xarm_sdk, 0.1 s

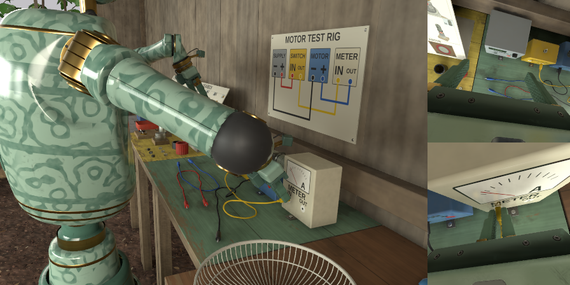R 500 -221 51, 58 -1 -82, 0 -100 1, 11. L 441 257 252, 49 0 -87, -1 -100 0, 109. Base. Camera 43 -893 406, 35 90 -26, 93 -36 0
right.set_servo_cartesian([500.2, -221.1, 51.3, 179.6, -35.2, 0.1])
right.set_gripper_position(85)
left.set_servo_cartesian([441.1, 256.7, 252.1, -179.7, -29.1, -0.5])
left.set_gripper_position(842)
base.move(0.0, 0.0, 0.0)

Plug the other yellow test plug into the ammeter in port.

right.set_servo_cartesian([500.6, -221.1, 51.8, 179.6, -35.2, 0.1])
right.set_gripper_position(214)
left.set_servo_cartesian([437.9, 253.7, 236.0, -179.3, -29.6, 8.4])
left.set_gripper_position(724)
base.move(-0.3, 0.0, 0.0)
